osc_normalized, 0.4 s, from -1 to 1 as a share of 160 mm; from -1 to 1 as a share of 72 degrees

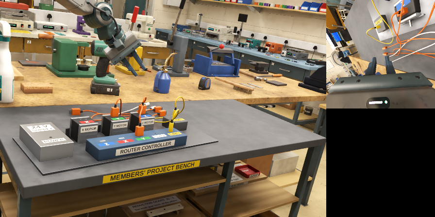R 717 123 183, 70 -5 -71, -69 22 -69, 24. Base. Camera 110 -858 398, 58 77 -28, 82 -56 15

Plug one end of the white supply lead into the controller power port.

[0.435, 0.287, -0.197, 0.414, 0.023, -0.275, 0.57, 0.000, 0.000, 0.000]
